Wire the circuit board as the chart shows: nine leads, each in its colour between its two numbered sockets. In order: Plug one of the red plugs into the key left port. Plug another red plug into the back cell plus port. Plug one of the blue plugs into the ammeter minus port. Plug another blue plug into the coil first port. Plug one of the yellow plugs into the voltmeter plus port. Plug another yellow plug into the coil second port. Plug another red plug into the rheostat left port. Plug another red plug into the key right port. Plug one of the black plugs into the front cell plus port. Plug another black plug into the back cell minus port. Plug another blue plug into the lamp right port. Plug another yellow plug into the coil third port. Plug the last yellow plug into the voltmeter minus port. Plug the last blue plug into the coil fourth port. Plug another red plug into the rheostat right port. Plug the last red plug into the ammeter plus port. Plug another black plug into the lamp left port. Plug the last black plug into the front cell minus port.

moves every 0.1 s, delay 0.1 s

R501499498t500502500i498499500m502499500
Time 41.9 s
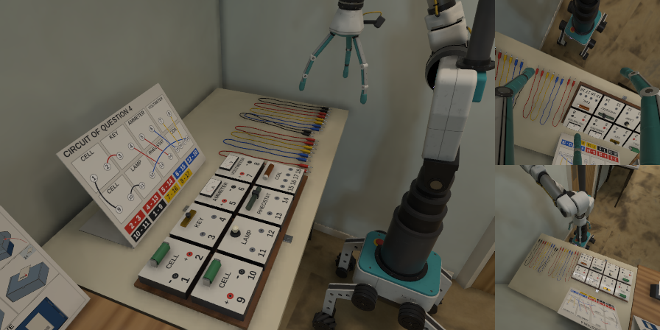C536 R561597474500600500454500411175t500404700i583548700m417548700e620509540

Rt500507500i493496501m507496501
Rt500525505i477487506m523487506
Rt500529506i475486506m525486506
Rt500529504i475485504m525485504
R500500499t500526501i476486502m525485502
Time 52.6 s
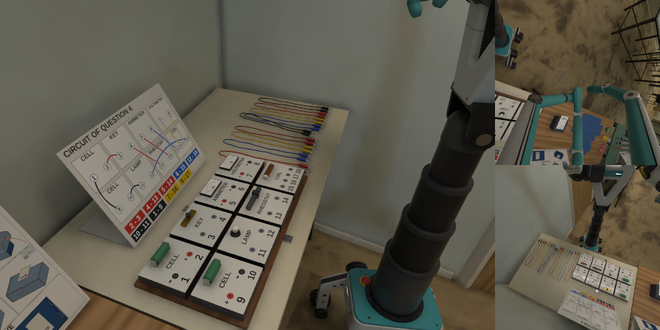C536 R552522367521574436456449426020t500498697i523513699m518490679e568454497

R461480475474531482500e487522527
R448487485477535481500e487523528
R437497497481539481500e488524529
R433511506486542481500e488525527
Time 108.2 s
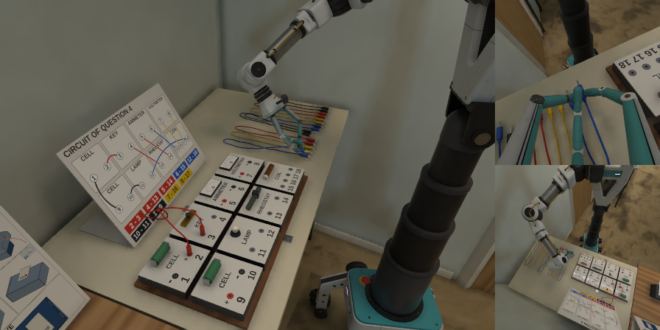C536 R543658496555577469417547468015t500502697i516512698m518490678e573548550

R487448479508493522500
R484455477508493523500
R481463474508493523500
R479470472508493523500e498481502
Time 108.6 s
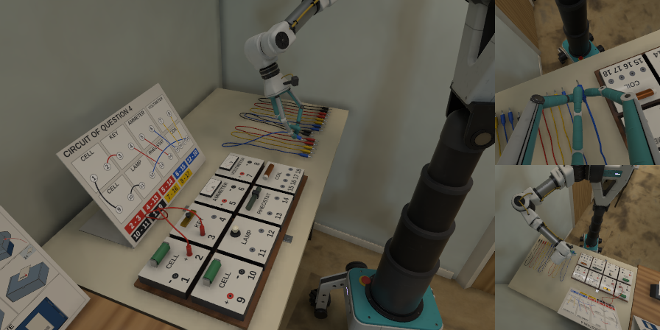C536 R537643490536591481411529466015t500502697i516512698m518490678e577538555

R477476470508493523500e493487497
R476481469508493523500
R475485469508493523500
R476489469508493524500
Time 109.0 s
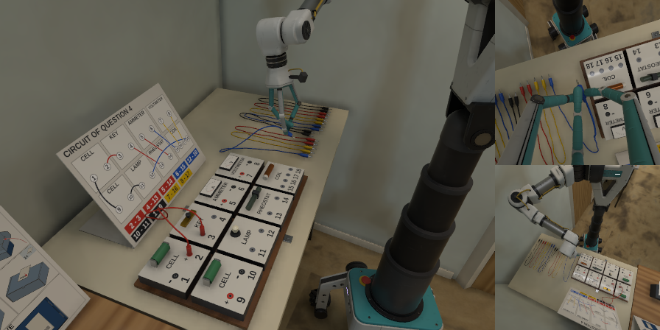C536 R528636482514599492409509460015t500502697i516512698m518490678e574535553

R475492469509493524500
R475494468508493524500
R475496467508493524500
R474499467508493524500
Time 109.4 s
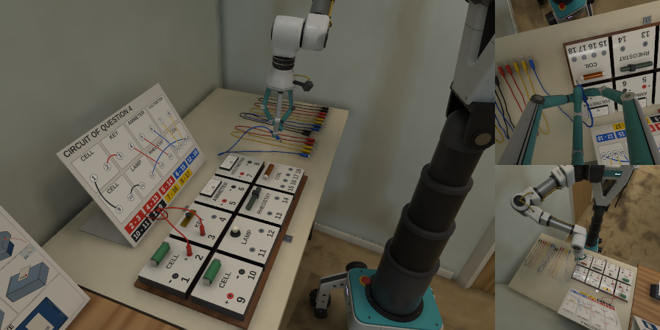C536 R518634474488599502412491453015t500502697i516512698m518490678e568537548

R474500467508493524500e479516475
R473502466509493524500
R471503465509493524500
R469506464509493524500
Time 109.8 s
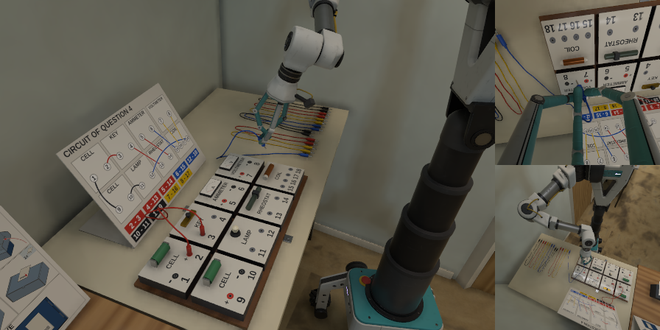C536 R507634464463593509421474445015t500502697i516511698m518490678e560543539

R468510464508493524500
R469519465508493524500e483531461
R473530469508493522500e487534461
R481538476506494517500e493534468
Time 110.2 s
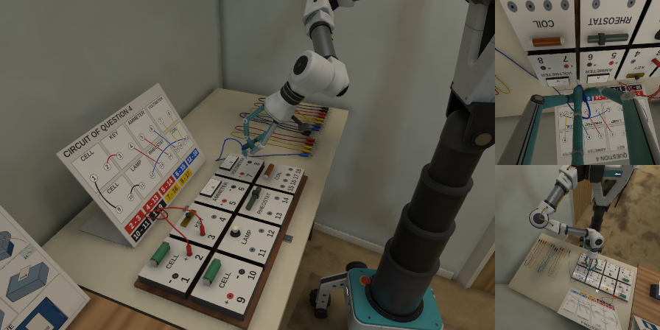C536 R495637454441579514433461436015t500502697i516511698m518490678e553552526

R489541485504496512500e499531477
R496537493
R499530497
R501519499
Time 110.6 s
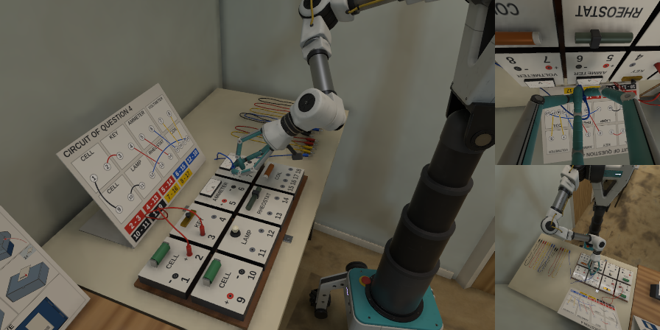C536 R490649449430570515441457432015t500502697i516511698m518490678e553561519

hold
hold
hold
hold
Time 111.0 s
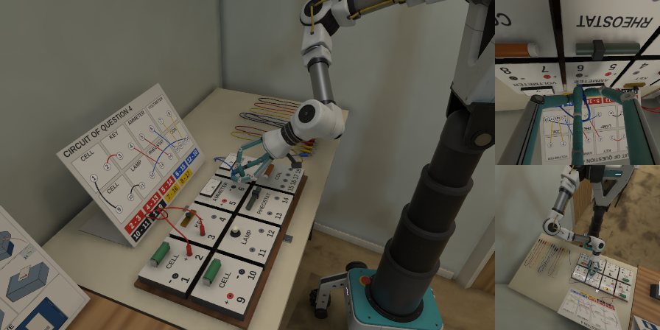C536 R490653449430570515442456432015t500502697i516511698m518490678e554563519

hold
R501500500493500500500
R501501502487500500500
R501502504482500500500e518499531
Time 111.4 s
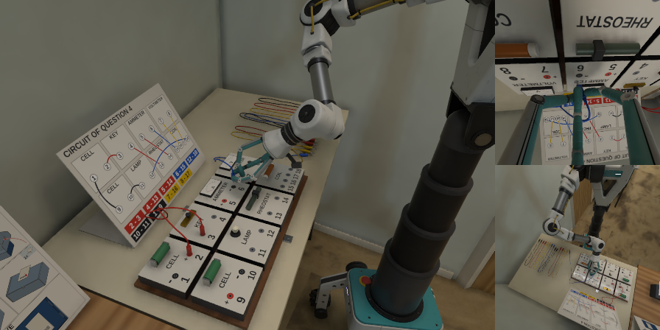C536 R490653449430570513442454433015t500502697i516511698m518490678e555563521

R501503505482499500500
R501503503485499500500
R501503502488499500500
R501502500
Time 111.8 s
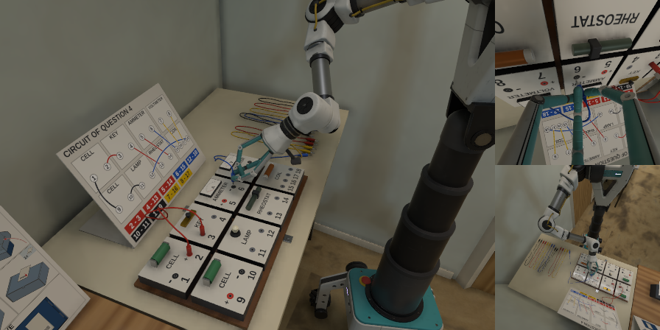C536 R490655450430571499442443442015t500502697i516511698m518490678e561563529

R500502500496500500500
R500503499
R501504499
R501504499
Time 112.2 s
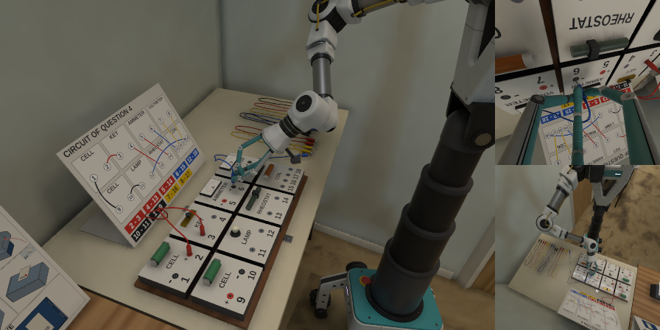C536 R490656450430571496442440445015t500502697i516511698m518490678e562564530

R501504499
R502506499
R502508499
R502508500
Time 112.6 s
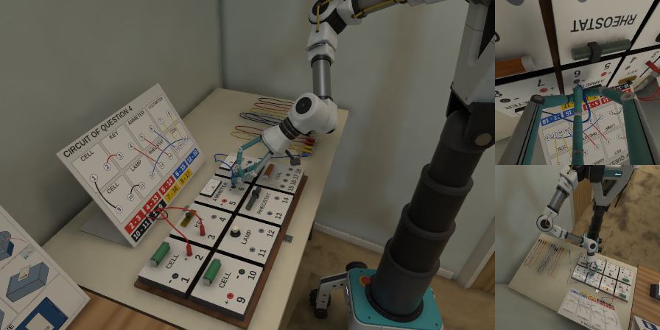C536 R490657450430571496442440445016t500503697i516512698m518490678e562565530

R502507500500500500500
hold
hold
hold
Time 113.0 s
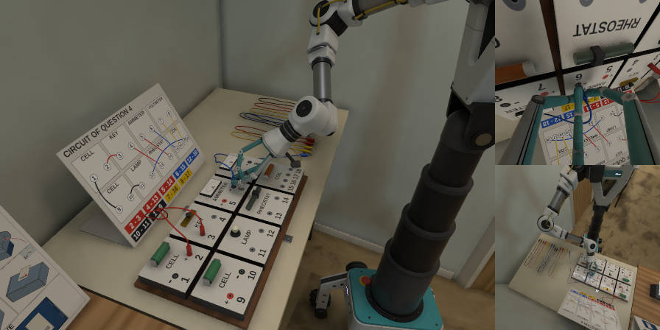C536 R490659450430571495442439446017t500504696i516513698m519491678e563566530

Rt500492502i503501500
Rt500488502i504502500
Rt500488503i505503500
Rt500496501i503502500
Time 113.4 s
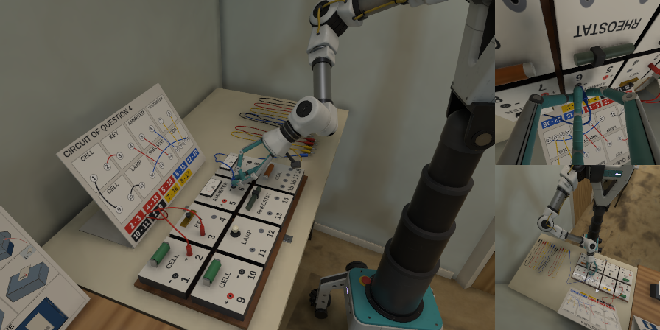C536 R490660450430571496442439446021t500494698i519515698m518490678e563566530

R501499499t500504500i501499501
Rt500506499i500497501
Rt500505499i500497501
hold
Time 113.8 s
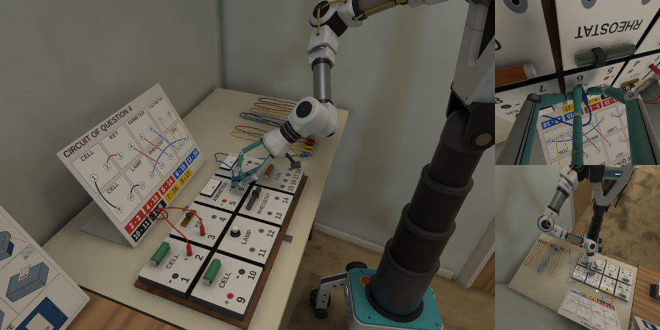C536 R490660450430571496442439445020t500497698i521514699m518490678e563566530

hold
R500495500i500499500
R499492500501500500500e497492502
R498488500
R499487498
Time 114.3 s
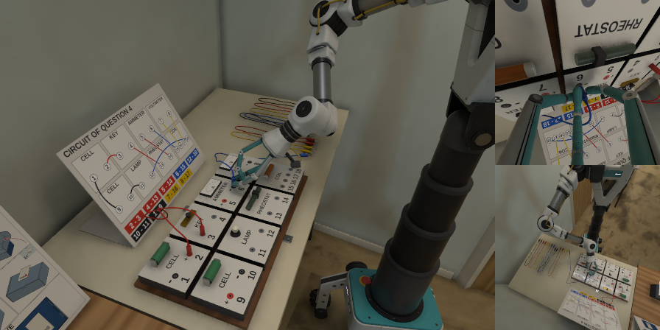C536 R490658450430571496442440445018t500498698i521512699m518490678e562565530

R499488496501500500500
R500490495
hold
R500496497501500500500
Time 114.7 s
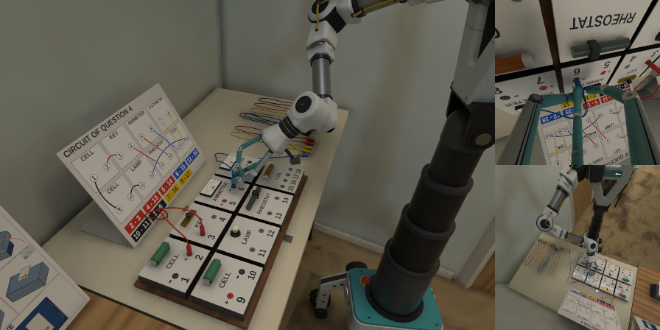C536 R490655449430571496442440445018t500498698i521512699m518490678e561563530

hold
hold
hold
Ri488493497
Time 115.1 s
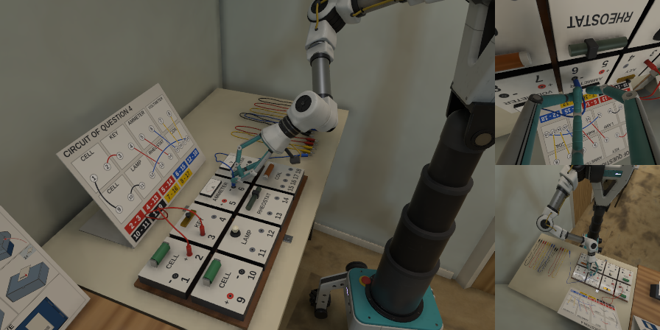C536 R489655449430571497442441444018t500498698i521512699m518490678e561563530

Ri488493496
Ri488493496
Ri489493495
Rt500501499i489493495
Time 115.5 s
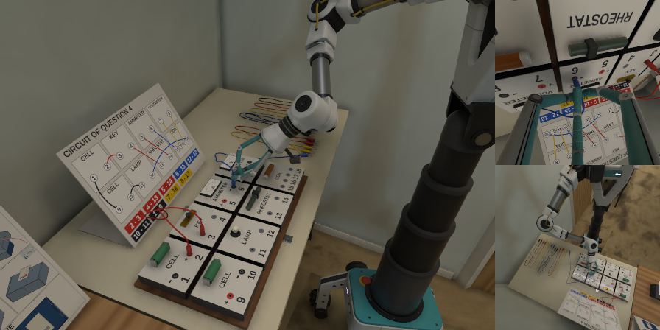C536 R489655449430571497442441444012t500498698i512507697m518490678e561563530

Rt500502499
Rt500504498
Rt500505498
Rt500507497
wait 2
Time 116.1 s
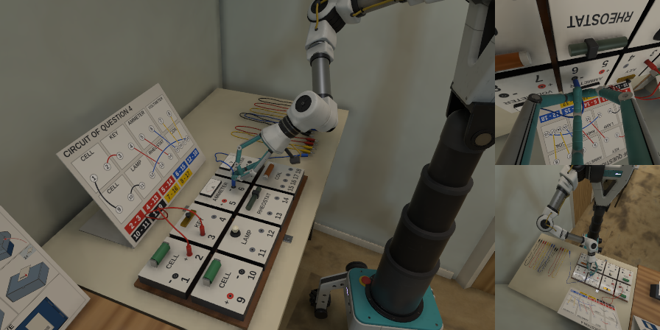C536 R489655449430571497442441444012t500498698i512507696m518490678e561563530

R501499498t500502500
R501500498
R501501497t500503501
R501503497t500504500
R501505498t500504499
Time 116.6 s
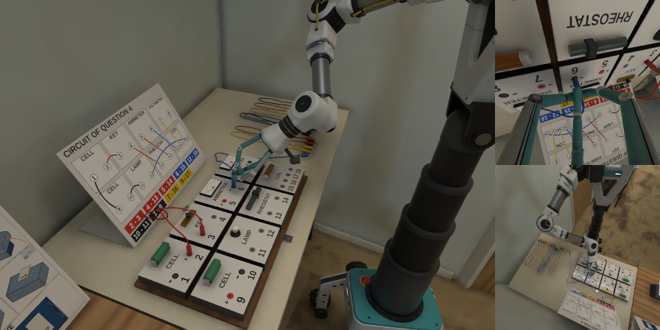C536 R489655449430571497442441444011t500499699i512507696m518490678e561564529

R501506498t500503498
R502507499
R502508498
R502509498
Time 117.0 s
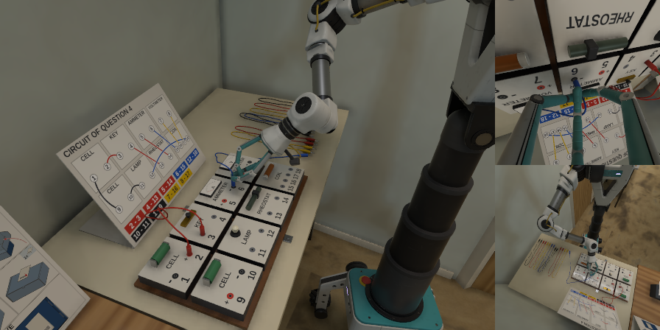C536 R489656449429571497442440444012t500501697i513509696m518490678e561564529

R502510498t500496501
R503511498t500492503
R503512498t500488504
R503514498t500485506
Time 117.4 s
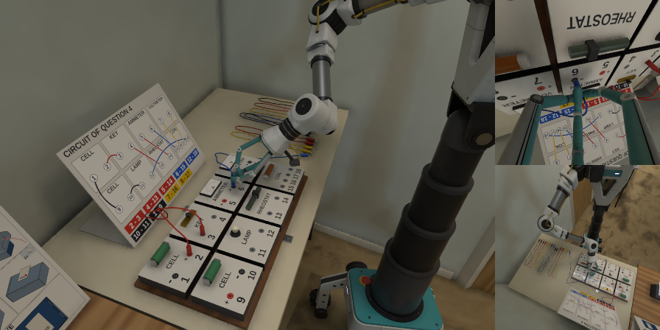C536 R489656449429570497443440444013t500502696i513510696m518490678e561565529

R503515498t500482507
Rt500480507
hold
R502508498
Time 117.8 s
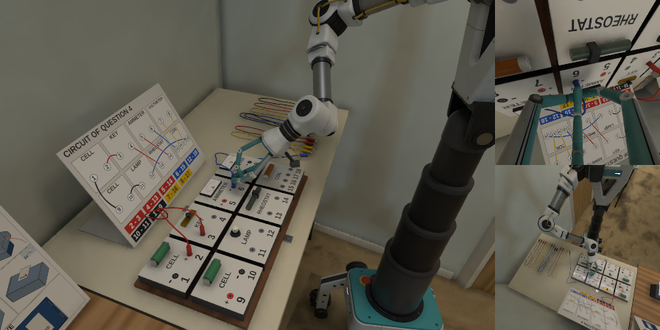C536 R489657449429570497443440444011t500500697i513508696m518490678e561566528

R502505498e499498500
R501502498e498496501
R501500498
R502500499
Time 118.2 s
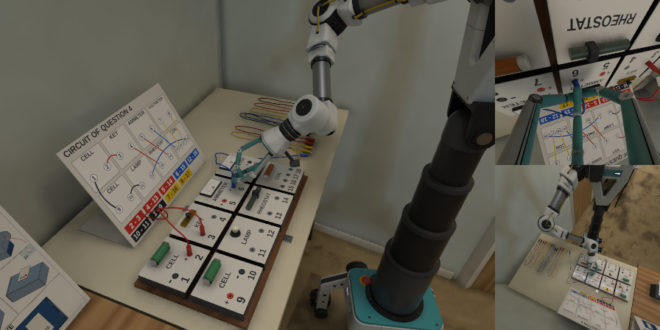C536 R489656449429571497443440444012t500497698i512505696m518490678e561564528

Rt500504498
Rt500508496
Rt500513494
Rt500513494
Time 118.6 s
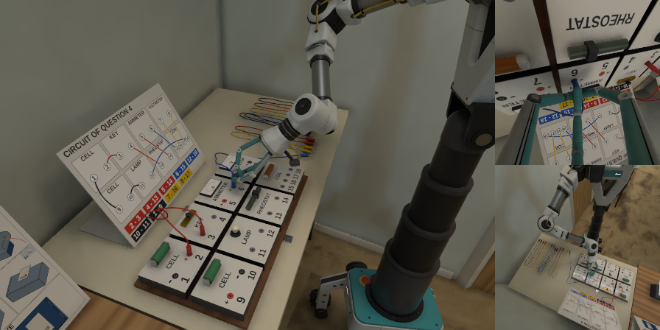C536 R489656449430571497442441444012t500497698i512506696m518490678e561564529

Rt500514495
Ri514507500
Rt500513496i513505498
Rt500508498i513504497
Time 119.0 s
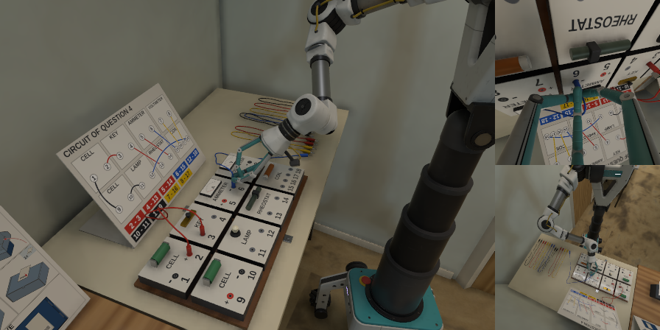C536 R490657449430571497442441444017t500504696i518510695m519491678e561564529

Rt500500501i507503501
Rt500496501i500501504
Rt500491502i497500504
R500499498t500488502
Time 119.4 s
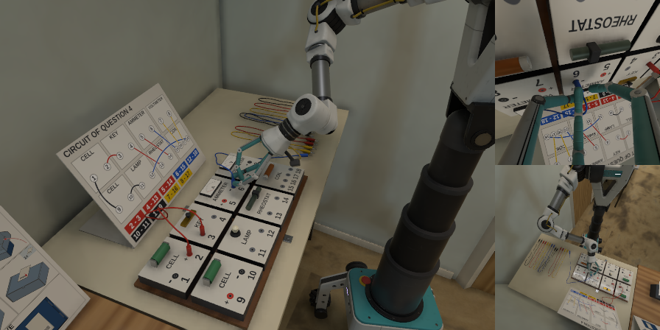C536 R489657449430571497442441444022t500502697i526514697m518490678e561564529

Rt500487502
hold
Rt500501500
Rt500508499i500500501
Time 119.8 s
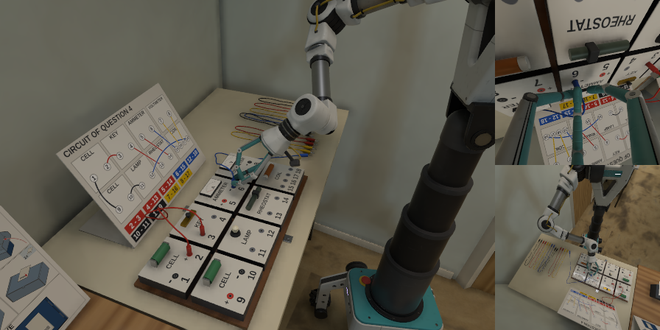C536 R489657449430571497442441444027t500488699i523513698m518490678e561564529

Rt500509499
Rt500508498
Rt500510498i499500501
R502498498t500510497
